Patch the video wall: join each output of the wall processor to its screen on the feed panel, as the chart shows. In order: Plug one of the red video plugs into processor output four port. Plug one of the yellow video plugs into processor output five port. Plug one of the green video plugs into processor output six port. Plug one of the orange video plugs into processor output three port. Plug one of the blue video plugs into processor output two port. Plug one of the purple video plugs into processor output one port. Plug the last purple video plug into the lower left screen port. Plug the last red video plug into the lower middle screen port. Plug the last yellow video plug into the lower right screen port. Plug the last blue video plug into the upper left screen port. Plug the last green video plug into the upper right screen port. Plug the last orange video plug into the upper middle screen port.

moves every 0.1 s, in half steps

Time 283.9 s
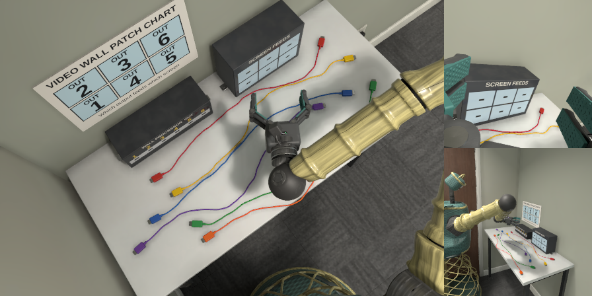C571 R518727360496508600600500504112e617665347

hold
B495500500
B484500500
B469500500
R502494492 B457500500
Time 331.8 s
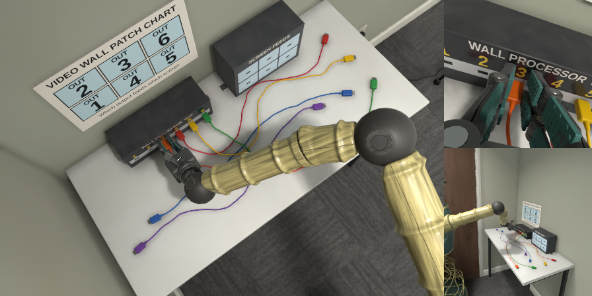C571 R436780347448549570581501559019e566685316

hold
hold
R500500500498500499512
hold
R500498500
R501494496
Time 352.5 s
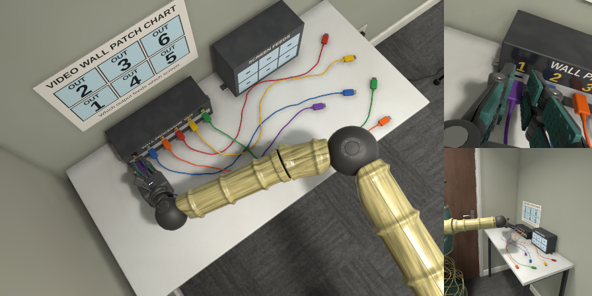C571 R416779330448549570580500560019e558717319

R494500506
R494500506
R495498509
R494498511502500501500
R491500514504500501500
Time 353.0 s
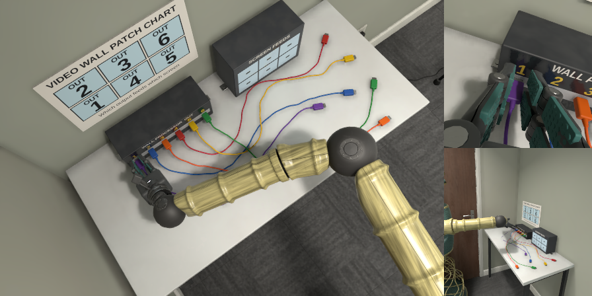C571 R415780331448549570580500560019e557717319

R488500517505502504500
R487500519507500504500
R487500519507500504500
hold
R490500518
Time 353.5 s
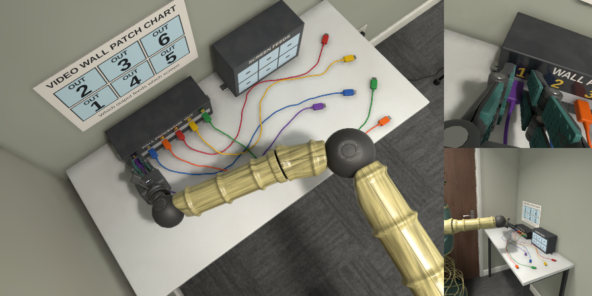C571 R414780332448548571580499559019e556718318

R495500509503500503500
R502498501500500500500
R503498499
R503498499500500500500
hold
hold
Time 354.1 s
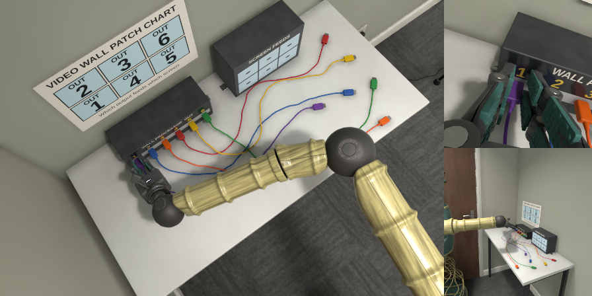C571 R414780332448548570580500560019e557717319

R500498500500500500512
hold
R502496501
R503496497
R504492493500502500500
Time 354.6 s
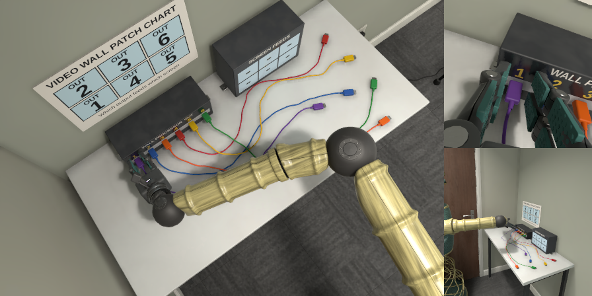C571 R415779332448548570580500560031e557717319

R508488490500504500500
R511480485500508500500
R519472481500512500515
R533470483497518501500
R549472493497524501500
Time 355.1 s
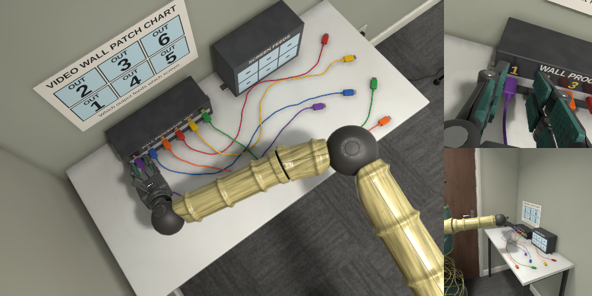C571 R420773328454549574585501552043e557713319

R564482510498528499500
R572492524498532499500
R580500532497536501500
R587502537497538501500
R588504539497538501500
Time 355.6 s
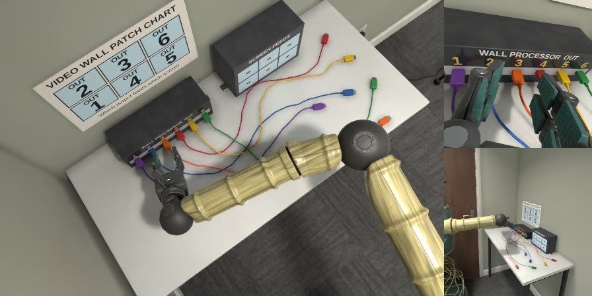C571 R437771333475550583596502528046e564712321

R588504539498538499500
R588504541498540499500
R588504539497540501500
R588504539497538501500
R588504539496538501500e530474506
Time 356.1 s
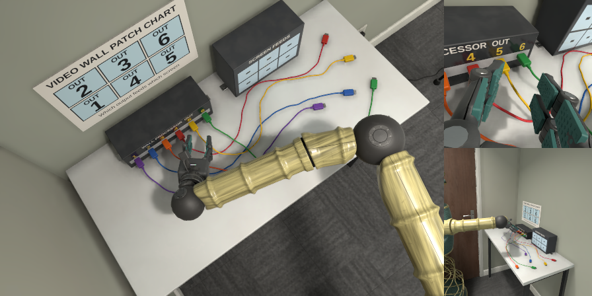C571 R464772345507552585599504490046e573714325

R588504539496538499500e516440497
R587502537498538499500e509422490
R587502537497540501500e511418487
R588502539496540501500e509422484
R588502539496538501500e506422481
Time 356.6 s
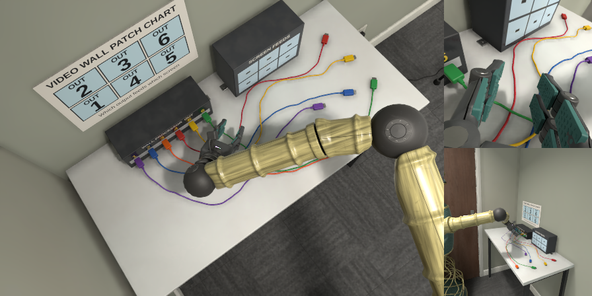C571 R487773355535554577590504456046e578695323

R589502537497538501500e506430481
R587500535497538501500e509444484
R587502537496538501500e518462491
R586502539496538501500e519470494
R588502539496538501500e520476496
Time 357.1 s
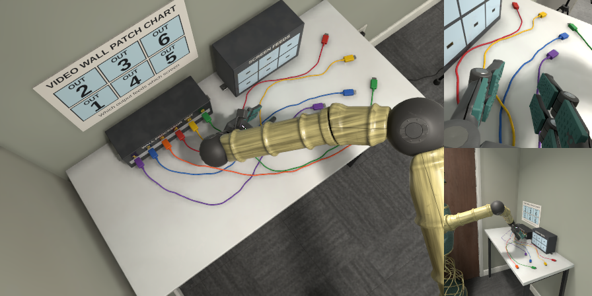C571 R511774365558556559570503428046e582681319

R587502537497538501500e518478495
R587502537497538501500e520482498
R587502537497538501500e516482497
R585502536497538501500e516486497
R578506532497536501500e516496501
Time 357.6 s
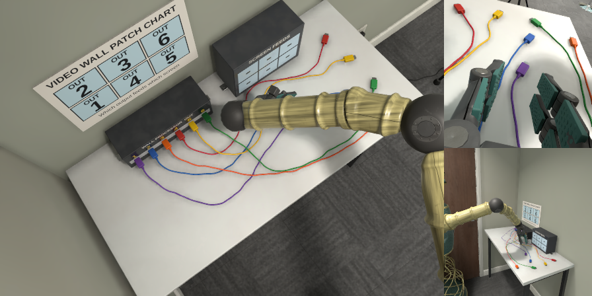C571 R535774375574558533540502408046e587676318

R572510530497536501500e508498501
R560514524497532501500e503504503
R545514517497526501500e497506501
R528512511498516499500e490502499
R515508505500510500500e488500498
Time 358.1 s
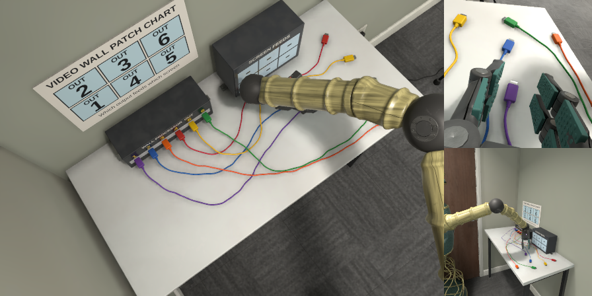C571 R550778381580559511515499401046e587677319

Re492498498
R503502499
R500500500500500500500
hold
R498500499501500498488
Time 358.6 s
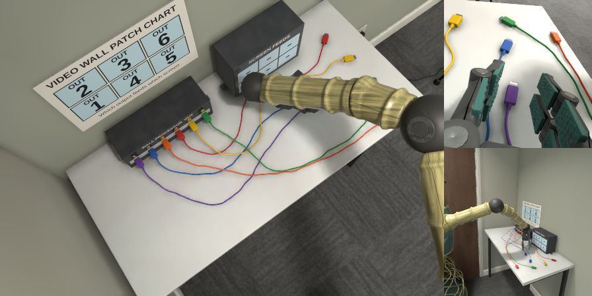C571 R551779382580559510512500401046e586677319

R501504498501500496500
R503510499500498494500
R504520501501498490500
R504528501502498486500
R504530501502498486500
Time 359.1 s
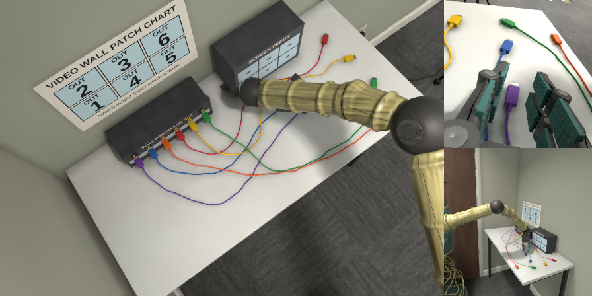C571 R552783382584553511513500401034e582680319

R504528501501498490500
R504524499502498494500
R503518499
R501510498
R500506500
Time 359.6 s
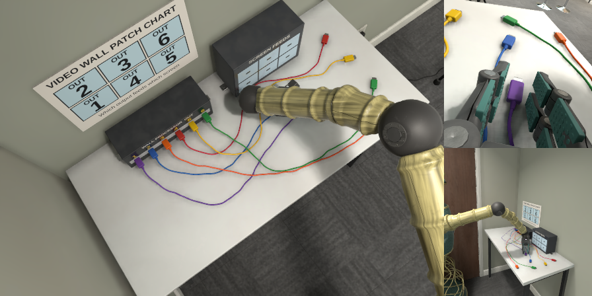C571 R552788382587548513515500401034e578684320

R500504500500500500466
hold
hold
hold
hold
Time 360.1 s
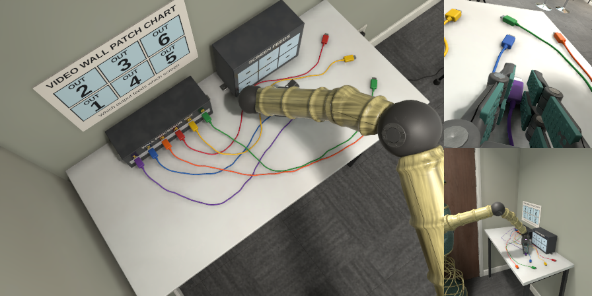C571 R552788382587548513514500401019e578685320

hold
R499496502500498500500
R497488501500496500500
R494476500500494500500
R487464500500490500500
R483462501500482500500
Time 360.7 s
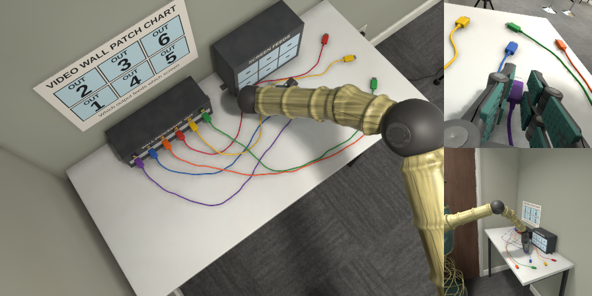C571 R550783383586548518521500402019e579681318

R480466502500476500500
R479476501500472500500
R477484501500468500500
R477490501500464500500
R474492502502462501500
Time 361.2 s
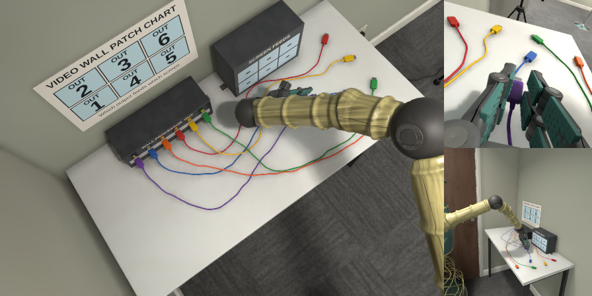C571 R544778383577548543549500413019e579671314

R474494502500462500500
R474494502500462500500
R475494500499462502500
R473494500499462502500
R473494500500462500500
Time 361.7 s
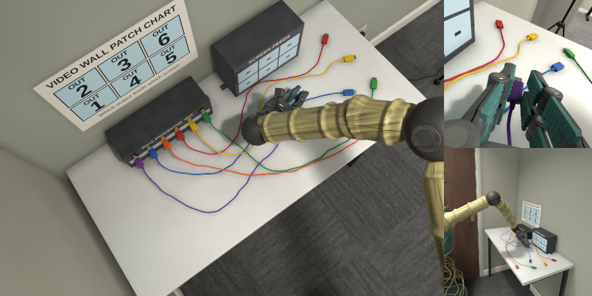C571 R537777384556549567577500436019e582664311

R472492501500462500500
R474494502500462500500
R475494500500462500500
R475494500500460500500
R473494500500460500500
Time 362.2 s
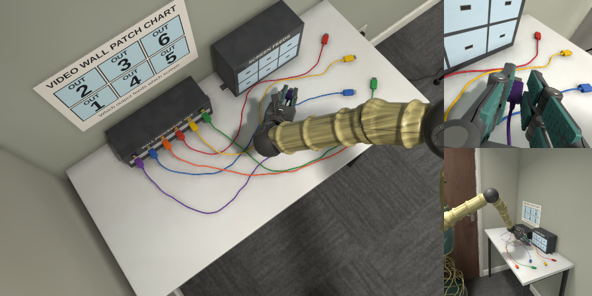C571 R530775384529548583595499467019e588658309

R473492500500462500500
R473494500500462500500
R472494501499462502500
R475494500499462502500
R477494501500462500500
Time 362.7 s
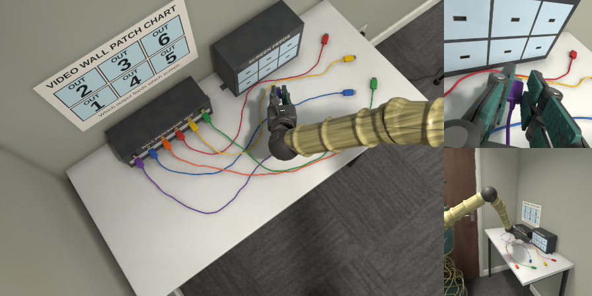C571 R523774384498549587600500502019e598655309

R475494500502462501500
R473492500502462501500e545500504
R475494500500462500500e549502505
R472496501500462500500e552508509
R473500504499464502500e551518512
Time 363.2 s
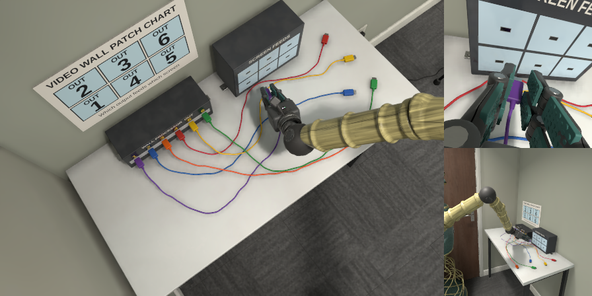C571 R515773384468549581593500537019e610655310

R474508508499468502500
R473516512500472500500
R476520515500478500500
R480520517500484500500
R486516512500490500500
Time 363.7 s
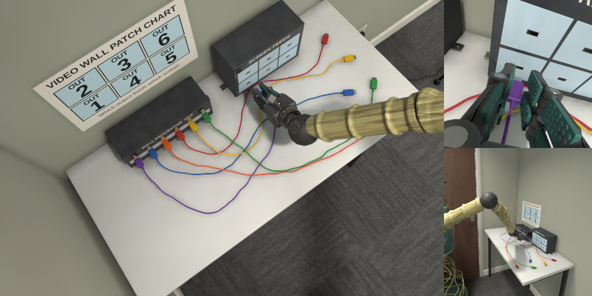C571 R509777388452549573583500556019e616663315

R489510507499494502500
R495504503
hold
hold
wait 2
R497500503
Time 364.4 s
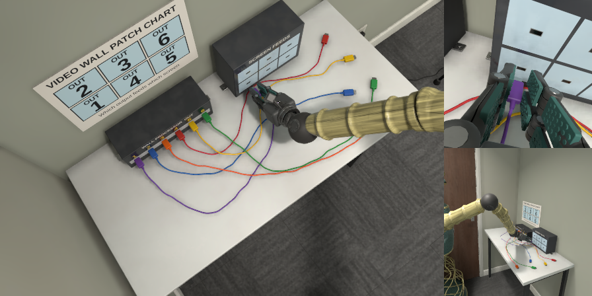C571 R508778388450549572582501557019e617666316

R495498509
R494498513503498499500
R494498513
R494500511500500500500
R495498509
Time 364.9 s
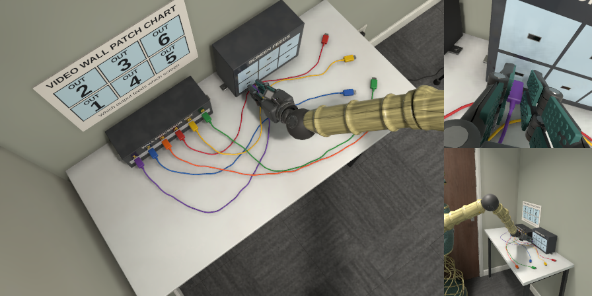C571 R507778391450549572582500558019e616667317

R493498508
R494498506
R496500507
R496500507
R494500506
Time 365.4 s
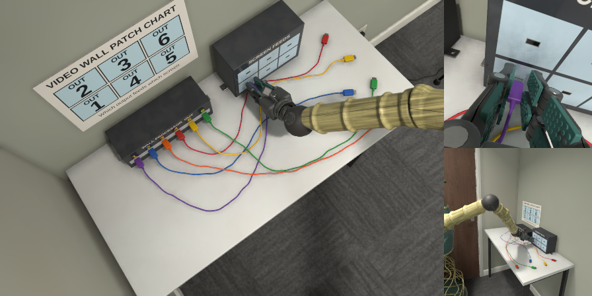C571 R505778393450549571582500557019e614667317

R492500510
R489500513504500501500e491506503
R488502517505500504500
R487502519507500504500
R487502521
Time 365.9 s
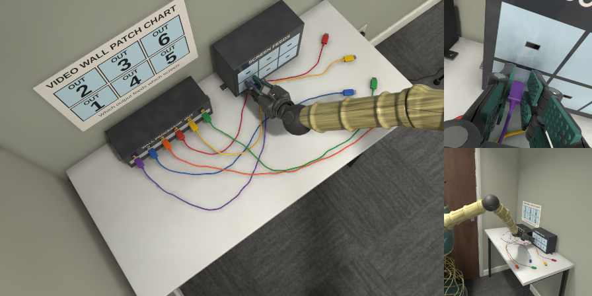C571 R504778395450548572582500557019e613668317

R487500519505500504500
R488500517
R495498509502500501500
R500498500498500499500
R501498498
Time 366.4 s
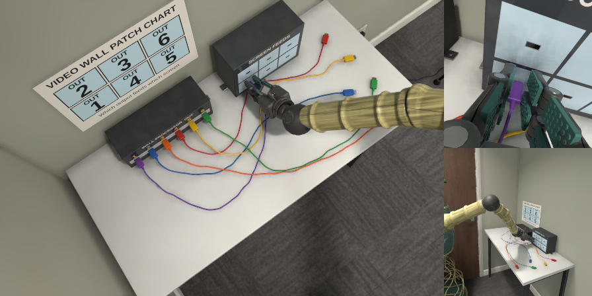C571 R504778395450549572582500557019e613667317

R501498498500500500500
R499498497
hold
R499498497500500500512
R498498499
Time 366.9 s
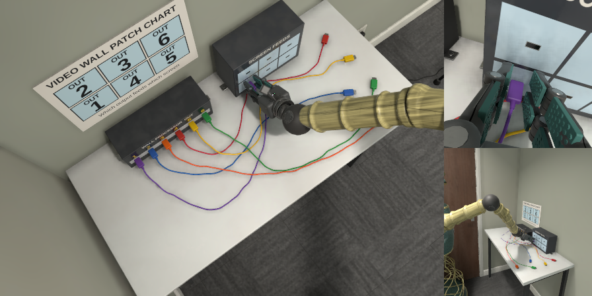C571 R504778395450549572582500557032e613667317

hold
R500498500
R501496496
R504490493
R508486490500502500500
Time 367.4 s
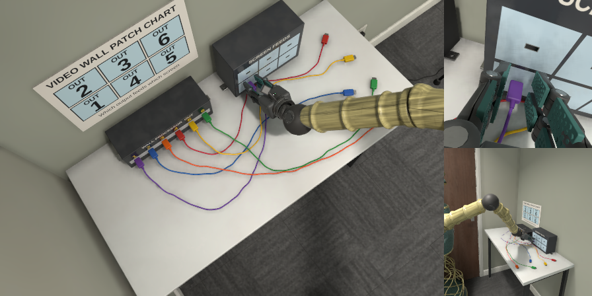C571 R505777394450549572582500557031e614666317

R514478483500504500500
R521472482500506500515
R535468488498512499500e504456476
R549470504496520499500
R562480522496526499500
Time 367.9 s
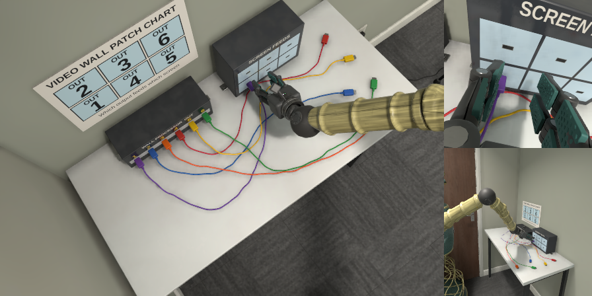C571 R514770392459550576588501547046e616657311

R575488541496532499500
R585494555494536498500e489476484
R590496559494538498500e482478484
R590496559496538499500e479482487
R590496561496538499500e475486492
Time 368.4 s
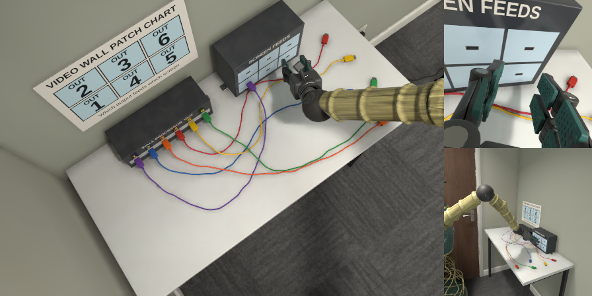C571 R538768407486553583599502516046e614652308

R586500566494538500500e472494497
R578504570494538500500
R567510577494536498500
R555516581496532499500
R545526582496530499500
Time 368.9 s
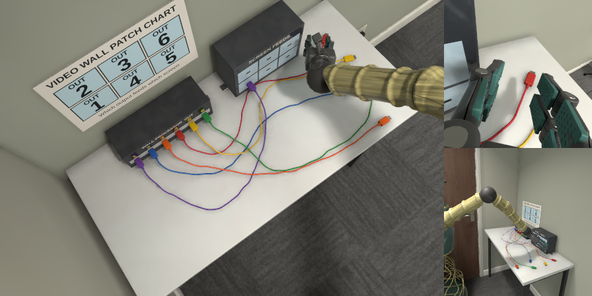C571 R557771427512558581599501484046e606655310

R537530579496528499500
R529528564498522499500
R525524546498516499500
R521518526501510498500
R513512513501506498500
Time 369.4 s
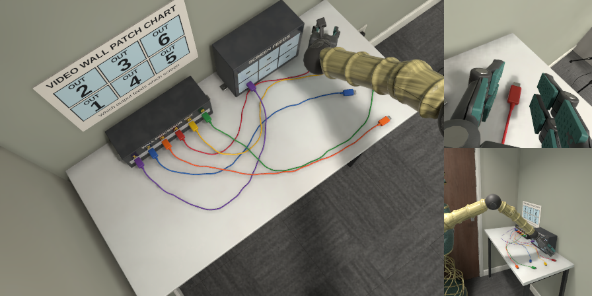C571 R565778441526559576595500468046e600668317

hold
hold
hold
R500498500
R500500500502500501488
R500504500e487502500
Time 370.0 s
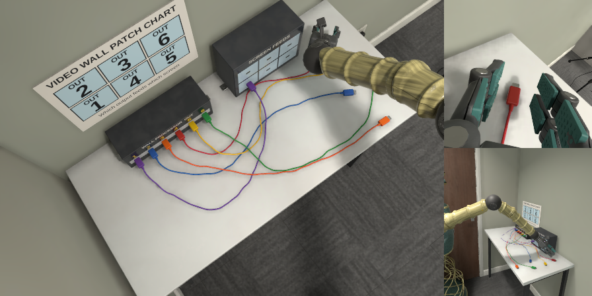C571 R565779441526559576595500468046e600669317

R500510500505500497500e483506501
R501518503511500497500e482514505
R503528503514500496500
R503532503514500496500
R503530503511498497500
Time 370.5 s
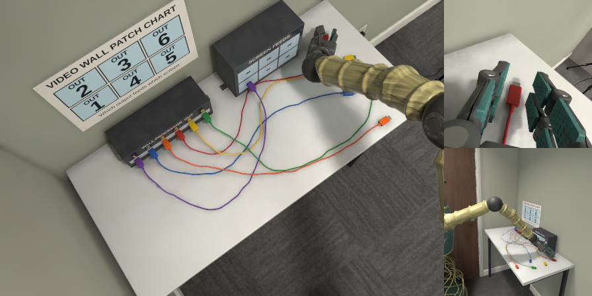C571 R566784442527552581595500468034e595673318

R503522503
R503516503503500499500
R499510502
hold
R501502498
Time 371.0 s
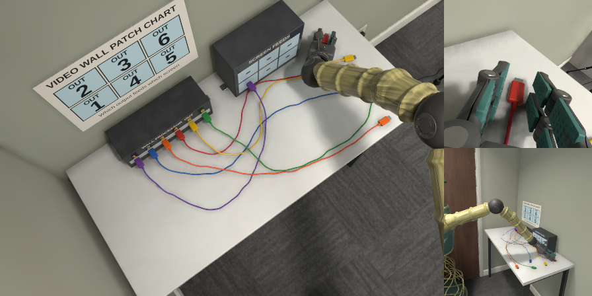C571 R566789443527548583595500468034e594676320

R501500498500500500466
hold
hold
hold
hold
hold
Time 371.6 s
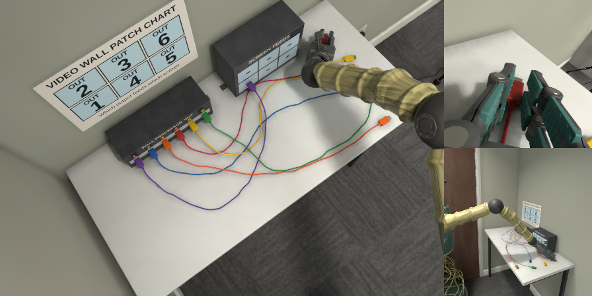C571 R566789443527548583595500468019e594676320

R499494497
R497486497
R494472492500496500500
R490462484500492500500
R484456472500486500500
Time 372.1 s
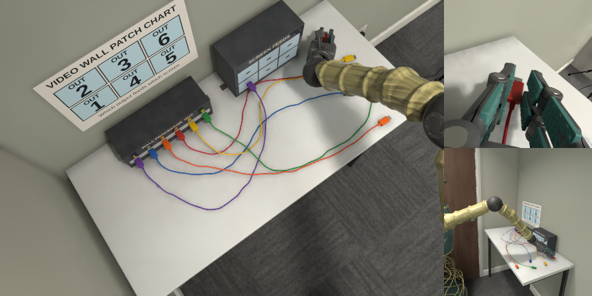C571 R564783440524548584596500473019e595672318

R477458455500480500500e523444476
R470460438500474500500
R466466424500468500500
R462472416500464500500
R460476415500462500500
